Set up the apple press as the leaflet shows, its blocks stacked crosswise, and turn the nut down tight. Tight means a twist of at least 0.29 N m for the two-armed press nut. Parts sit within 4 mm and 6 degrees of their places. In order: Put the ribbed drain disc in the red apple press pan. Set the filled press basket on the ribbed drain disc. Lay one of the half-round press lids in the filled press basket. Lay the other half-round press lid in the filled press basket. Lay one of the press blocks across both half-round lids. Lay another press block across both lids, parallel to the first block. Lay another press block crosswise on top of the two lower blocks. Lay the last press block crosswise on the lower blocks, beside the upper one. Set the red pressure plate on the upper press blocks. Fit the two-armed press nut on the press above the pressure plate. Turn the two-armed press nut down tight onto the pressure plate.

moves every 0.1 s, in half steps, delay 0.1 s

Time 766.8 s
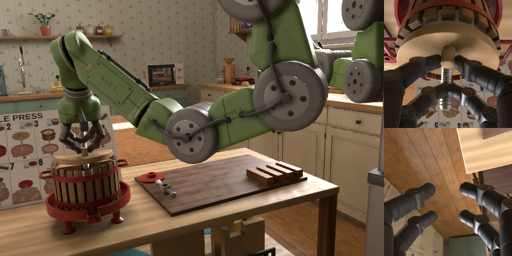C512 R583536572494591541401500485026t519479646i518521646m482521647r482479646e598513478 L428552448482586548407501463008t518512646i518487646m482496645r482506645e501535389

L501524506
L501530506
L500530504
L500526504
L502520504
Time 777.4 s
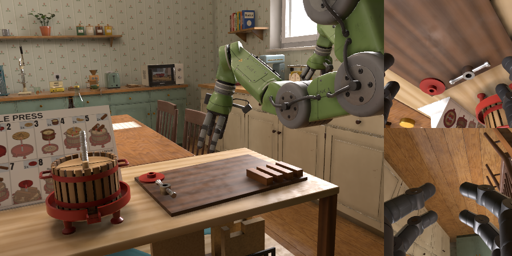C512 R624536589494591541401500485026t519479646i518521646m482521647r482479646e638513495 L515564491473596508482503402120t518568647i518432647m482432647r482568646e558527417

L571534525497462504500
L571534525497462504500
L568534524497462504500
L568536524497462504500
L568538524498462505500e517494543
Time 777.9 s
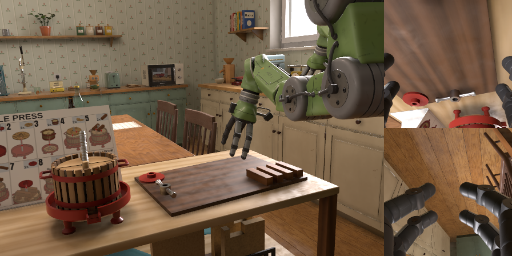C512 R624536590494591541401500485026t519479646i518521646m482521647r482479646e638513495 L532574498468595495515500401120t518568647i518432647m482432647r482568646e563525425

L568538524499462507500e519494546
L565542521497464508500e520494548
L558546517499468507500e520494548
L539544511500476504500e514500536
L521536505501486502500e507504523
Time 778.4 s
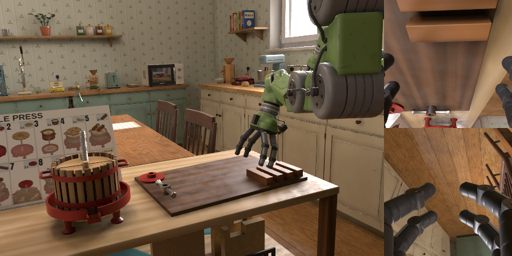C512 R624536590494591541401500485026t519479646i518521646m482521647r482479646e638513495 L548585503465592483544500410120t518568647i518432647m482432647r482568646e568524436

L507520501500494500500e503504510
Le500502504
hold
hold
hold
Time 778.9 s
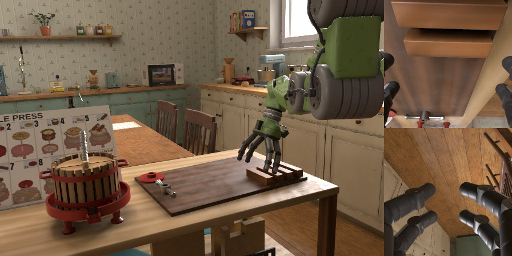C512 R624536590493591541401500485026t519479646i518521646m482521647r482479646e638513495 L549587503465592482546500411120t518568647i518432647m482432647r482568646e568524437

hold
L500500496
hold
L498498496
hold
hold
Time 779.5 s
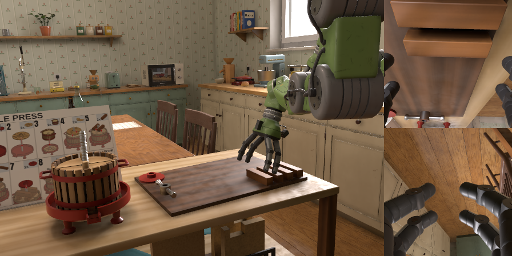C512 R624536590493591541401500485026t519479646i518521646m482521647r482479646e638513495 L548587503465592482546500411120t518568647i518432647m482432647r482568646e568524437

hold
L483494488500506500500
L461486480501512497500
L432476467502520495500
L411468458502528495500
L401464452500532496500
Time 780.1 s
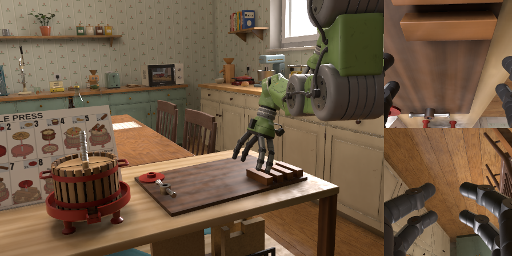C512 R624536590493591541401499485026t519479646i518521646m482521647r482479646e638513495 L539584499466593486536500407120t518568647i518432647m482432647r482568646e564526428

L399464451501534497500
L397464452501534497500
L397464452501534497500
L397464452500532500500
L398464453500532500500
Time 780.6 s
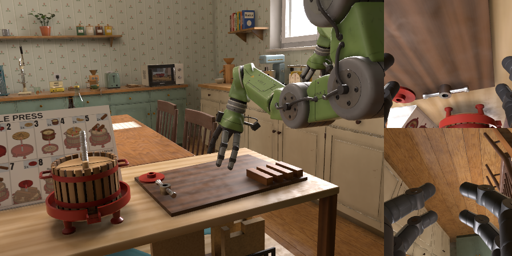C512 R624536590493591541401499485026t519479646i518521646m482521647r482479646e638513495 L512575487467594498507500400120t518568647i518432647m482432647r482568646e558529416

L399464451500534500500
L399464451501534502500
L399464451502534504500
L399464451502534504500
L399466448502534504500
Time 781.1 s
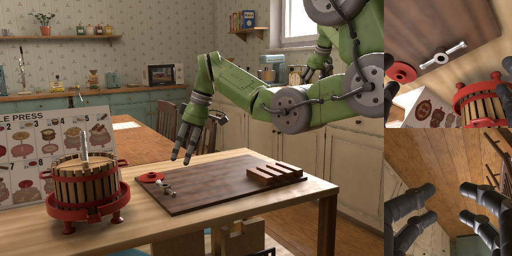C512 R624536589493591541401499485026t519479646i518521646m482521647r482479646e638513495 L486566476468594509478501403120t518568647i518432647m482432647r482568646e552529412

L398466449503534505500
L398466449503534505500
L399466448501534506500
L398468449502534508500
L399472448505534509500
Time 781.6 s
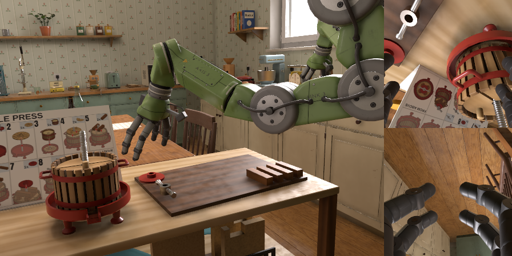C512 R624536589493591541401500485026t519479646i518521646m482521647r482479646e638513495 L460558463469593520449502414120t518568647i518432647m482432647r482568646e538527411

L402480449505532509500
L408490452503528510500
L434504466502520508500
L463514481503514505500
L487514493
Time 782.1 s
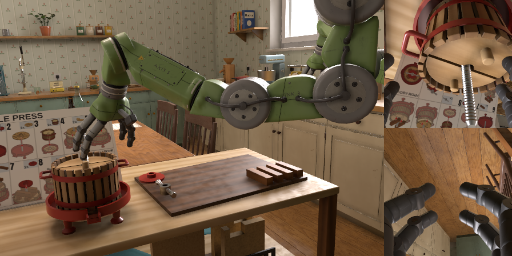C512 R623536589494591541401500485026t519479646i518521646m482521647r482479646e638513495 L438555453470590531430501428120t518568647i518432647m482432647r482568646e525525409

hold
hold
hold
hold
hold
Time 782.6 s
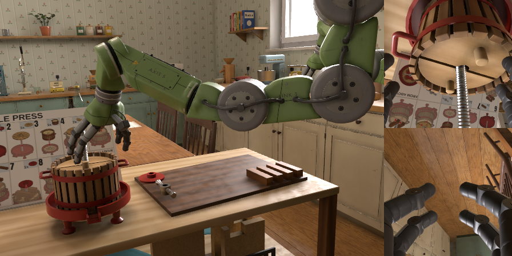C512 R624536589494591541401500485026t519479646i518521646m482521647r482479646e638513495 L437557453469590532429500430120t518568647i518432647m482432647r482568646e525525409

hold
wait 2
L507510505
L510522511498500501500
L511524512
L507514510
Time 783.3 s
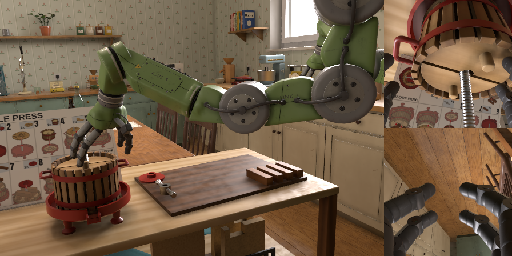C512 R624536589494591541401500485026t519479646i518521646m482521647r482479646e638513495 L438560454469590531429500430120t518568647i518432647m482432647r482568646e527527409

L505506509
L502502508
hold
hold
hold
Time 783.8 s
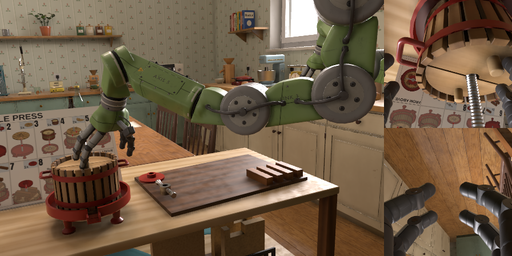C512 R624536589494591541401500485026t519479646i518521646m482521647r482479646e638513495 L438561456469590531429500430120t518568647i518432647m482432647r482568646e527527410

L501482493
L502466486
L511454486499496498500
L528456493498490496500
L556470514498482496500
L583490532495474496500
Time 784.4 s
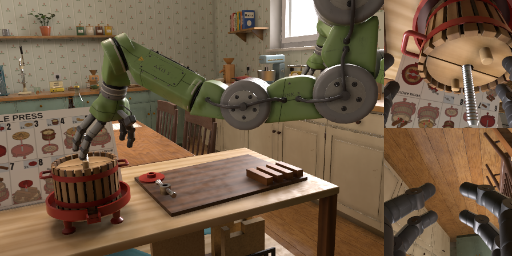C512 R623536589494591541401500485026t519479646i518521646m482521647r482479646e638513495 L442553454469590529432500426120t518568647i518432647m482432647r482568646e530525410

L598506547495470494500
L600514550496468493500
L599520553497468495500
L595524550496468497500
L595526550496468497500
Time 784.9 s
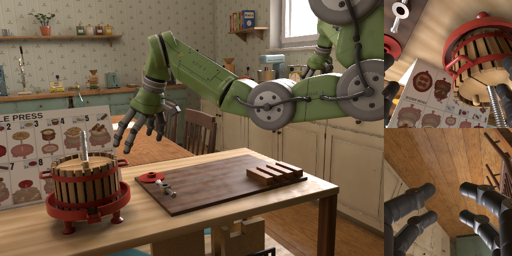C512 R624536590494591541401500485026t519479646i518521646m482521647r482479646e638513495 L466556466466592517455499411120t518568647i518432647m482432647r482568646e545527412

L597526549498468496500
L597526549498468496500
L596526548499470498500
L598526547500470500500
L599528544500468500500
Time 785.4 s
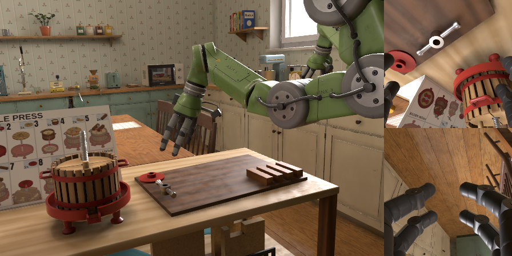C512 R624536589494591541401500485026t519479646i518521646m482521647r482479646e638513495 L490562479463593505481498402120t518568647i518432647m482432647r482568646e555527414

L598528542501468502500
L596528543501470502500
L597530540501470502500
L597530540502470504500
L599530540500468504500
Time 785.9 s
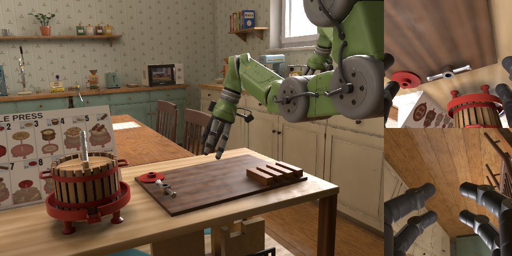C512 R624536590494591541401500485026t519479646i518521646m482521647r482479646e638513495 L516570490461592494509497400120t518568647i518432647m482432647r482568646e561524421

L599530540500468504500
L597532540501470506500
L594536540503470505500
L588542536503472505500
L575544529501476506500
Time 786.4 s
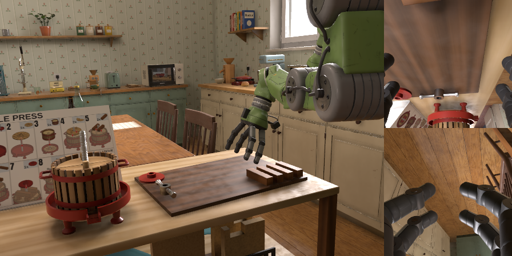C512 R624536590494591541401500485026t519479646i518521646m482521647r482479646e638513495 L540579500459589483536499407120t518568647i518432647m482432647r482568646e567520435

L549540518502484504500
L524532508503490501500
L507518501
L502506499
hold
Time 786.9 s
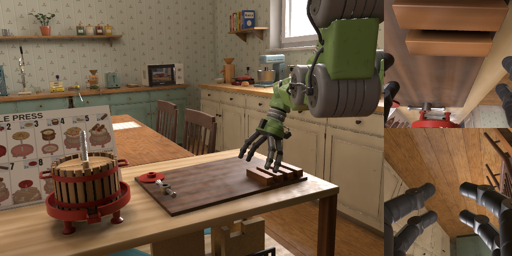C512 R624536590494591541401500485026t519479646i518521646m482521647r482479646e638513495 L550587504458588479546500411120t518568647i518432647m482432647r482568646e570521441

hold
hold
hold
L498498496
L497498495
hold
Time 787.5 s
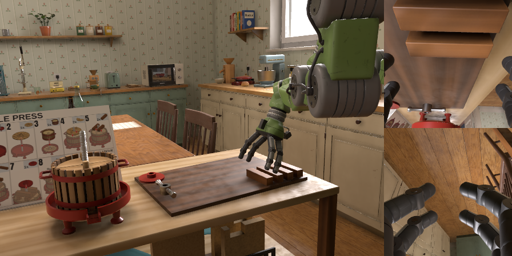C512 R624536590493591541401500485026t519479646i518521646m482521647r482479646e638513495 L549587504458588479545500411120t518568647i518432647m482432647r482568646e570521441

hold
hold
L498514496
L493530495498498501500
L492536493
L492530493
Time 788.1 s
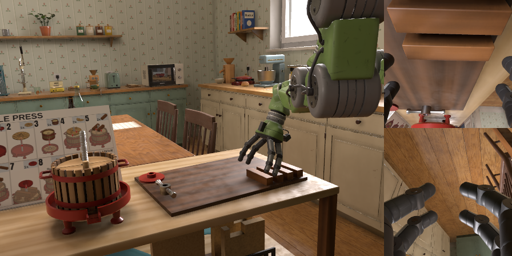C512 R624536590493591541401500485026t519479646i518521646m482521647r482479646e638513495 L549591504458588478546500411120t518568647i518432647m482432647r482568647e570522441

L495520494
hold
hold
hold
Lt500493500i500506501
hold
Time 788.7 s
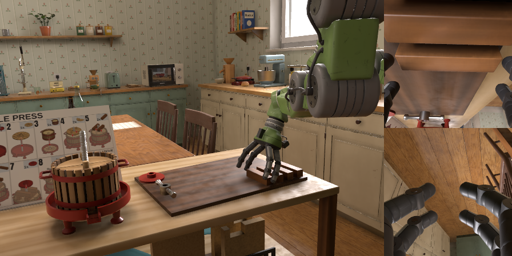C512 R624536590493591541401500485026t519479646i518521646m482521647r482479646e638513495 L548594503458588478546500411120t518568647i518432647m482432647r482568646e570524441

Lt500494500i500506500
Li500505500
Li500505500
Li500506500
Lt501496499
